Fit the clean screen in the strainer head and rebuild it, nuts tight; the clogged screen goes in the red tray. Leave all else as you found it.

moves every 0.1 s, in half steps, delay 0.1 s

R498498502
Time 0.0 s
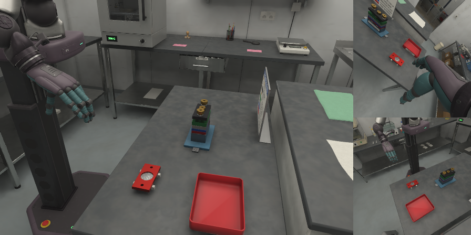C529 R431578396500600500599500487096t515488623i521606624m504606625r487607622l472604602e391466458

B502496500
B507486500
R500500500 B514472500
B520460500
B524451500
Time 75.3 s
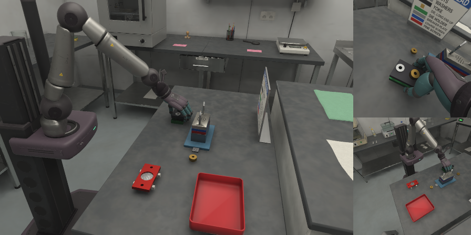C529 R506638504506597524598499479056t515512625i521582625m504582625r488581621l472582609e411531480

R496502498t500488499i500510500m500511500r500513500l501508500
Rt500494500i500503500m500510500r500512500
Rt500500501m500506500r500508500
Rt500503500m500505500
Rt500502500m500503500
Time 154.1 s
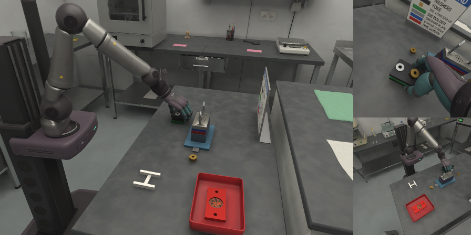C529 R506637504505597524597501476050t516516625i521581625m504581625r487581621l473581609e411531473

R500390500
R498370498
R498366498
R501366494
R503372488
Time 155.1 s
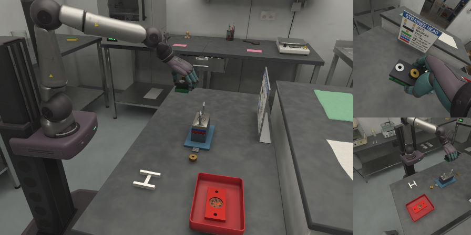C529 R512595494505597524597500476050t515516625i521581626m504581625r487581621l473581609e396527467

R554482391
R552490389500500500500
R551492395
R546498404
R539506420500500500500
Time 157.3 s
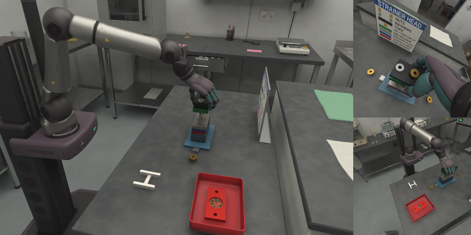C529 R526604465504597525597501477050t515516624i521581626m504581625r487581621l473581609e410532454

R496508498
R498506498
R498506498
R498508498
R496508500
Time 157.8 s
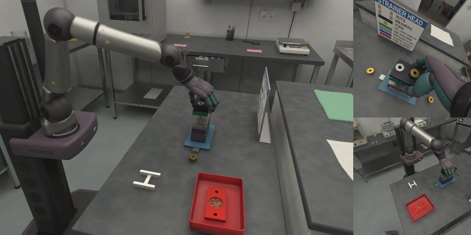C529 R527606465505597525597501477050t515516625i521581626m504581625r487581621l473581609e411532454

R496508500
R496508500
R498508498
R498508498
R498508498
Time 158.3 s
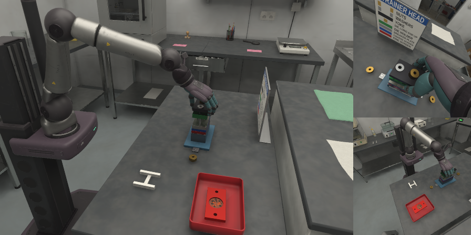C529 R526609465505597525597501477050t515516624i521581626m504581625r487581621l473581609e412533454

R498508498
R496506498t501540487m500487497r501494500l499498500
R496504498
hold
hold
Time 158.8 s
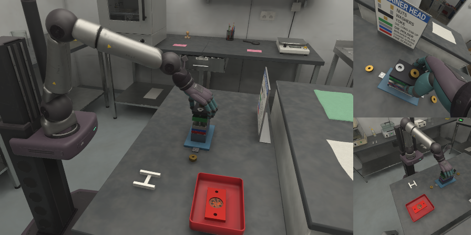C529 R526612465504597525597501477050t515516625i521581626m504581625r488581622l472581609e413533454

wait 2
R498500498
R498506498
R498512498
R498514498
R496514498
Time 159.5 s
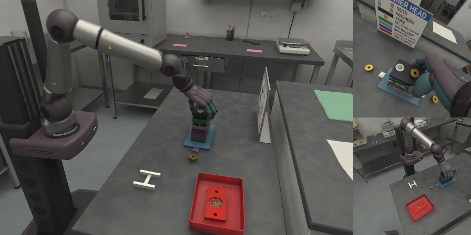C529 R527615465505597525597501477050t515516625i521581626m504581625r488581622l472581609e414534453

R496518500t501531492i500482497m500490498r501496499l500498500
R498512500t500511499i500494500m500497500r500499500l500499500
Rt500499500i500501500m500501500r500501500l500501500
Rt500497500i500504500m500503500r500503500l500502500
Rt500496500i500505500m500505500r500505500l500505500
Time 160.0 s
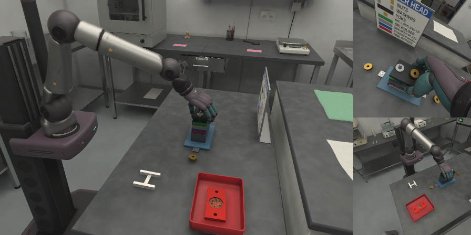C529 R527617465505597525597501477054t515514625i521582626m504582625r488582622l472581609e415534453

Rt500486499i500512500m500512500r500511500l500510499
Rt500490499i500507500m500507500r500506500
Rt500495500i500501500m500501500r500502500l500504500
Rt500501500
Rr500499500
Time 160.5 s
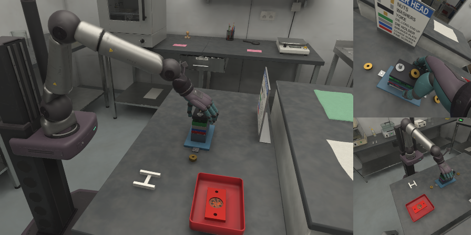C529 R527618465505597525597501477074t515503624i521591626m504591626r488591622l472592608e415534453

hold
hold
R496478500t500499500i500501500m500501500r500501500l500501500
R496454500
R498422498
R498404498
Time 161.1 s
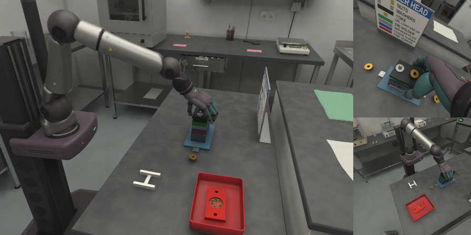C529 R526615465505597525597501477071t515504624i521590626m504590626r488590622l472591608e414534453

R498406498
R498424500
R498454500
R498476500
hold
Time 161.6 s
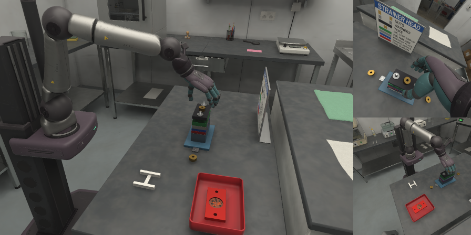C529 R526599465505597525597501477072t515504624i521590626m504590626r488591622l473591609e409532455

hold
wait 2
Rt500498500i500502500m501501500r500499500
Rt500493500i501508500m501505500r500484497l501494502
Rt500488500i502512499m502511500r501459480l504468499
Rt500487499m502514500r502453455l507449477
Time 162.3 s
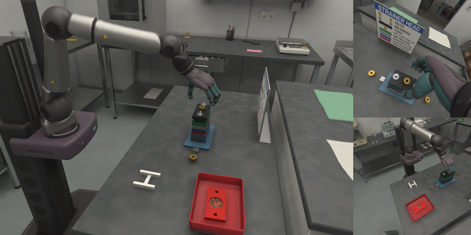C529 R526598465505597525597501477077t515501624i521594626m504592626r488586621l473590609e409532455

Ri502507498m502511499r502471452l505459456
Ri501504499r501491471l501483456
Rm500502500l499500477
Rr500500498l500503492
Rr500500498l500501497
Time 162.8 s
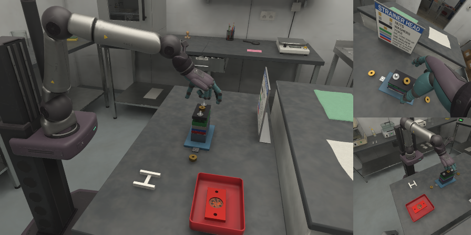C529 R526598465505597525597501477096t515488623i524606624m506607625r490540570l478539563e409532455

R497500494500498500500t500513501i500486501m500490500r500500496l501500497
R494500481498492500500t500516501i500484501m500488500r500500497
R488504461494486499500t500514501i500486501m500489500
R483506436488476499500t500512500i500488500m500488500e492506461
R477510417484468498500t500513500i500488500m500488500
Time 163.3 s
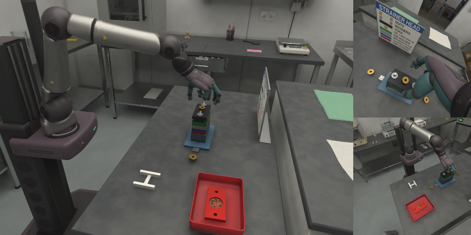C529 R526599463504597524598501480075t515503624i524590625m506595625r490540566l479539559e409532454

R474512403480462498500t500511500i500490500m500488500
R472512399480460498500t500504500m500489500
R474514401478458498500t500502500m500495500
R475516409478458498500i500498500m500499500
R478524419478460498500t501513498i499493499m500495498r500501498l500500499
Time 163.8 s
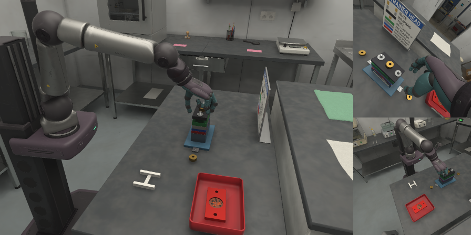C529 R521602442500600510600499508047t515516625i524577626m506578626r490540566l479539559e407535441

R479542429482464498500t500503499i500498499m500497499r500501500l500500501
R482570438488476499500t500499500i500502500m500499500l500500501
R485598448r500500501
R489612467
R494610483
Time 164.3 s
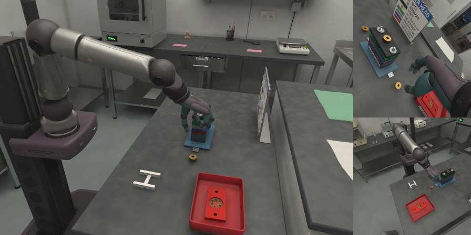C529 R517614428500600500596500527043t515518624i524576625m506576625r490540566l479539560e408540431

R496588496t500499500
R496562500
R498534502
hold
hold
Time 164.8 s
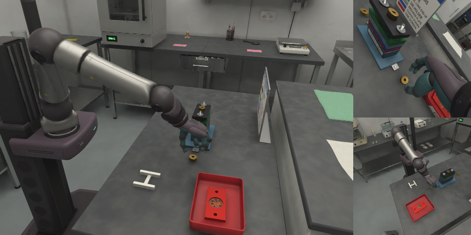C529 R517629427500600500596500527044t515517624i524576625m506576625r490540567l479539560e411543428

hold
R498498500
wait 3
R498498502
hold
hold
R500510502t500502500i500499500
R500522502t500507499i500497499m500497499r500500498l500500499
R500532504t500503500i500499500m500499500r500500499
R498534502t500508499i500496500m500496500r500500498l500500498
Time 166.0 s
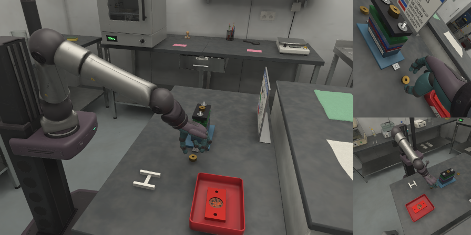C529 R517631427500600500596500527041t515520624i523575625m506576625r490540566l479539560e411543427

R498532502t500501500i500499500m500499500r500500501l501500500
R498528502t500507499i500496499m500496499r500500498l501500498
R498520502t500502501i500496501m500496501r500500501l500500501
R498512500i500497501l500500501
R498506500t500495501i500497501m500496501
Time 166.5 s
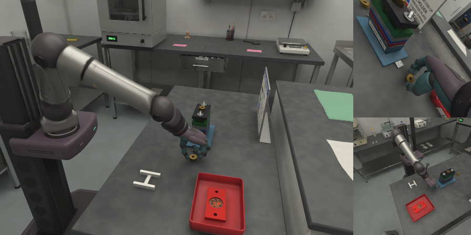C529 R517637427500600500596500527029t515527624i524570625m506571625r490540565l479539558e413545425

Ri500494500m500494500
Ri500493500m500494500
Rt500499500i500493500m500494500
Ri500493500m500494500
Ri500493500m500494500
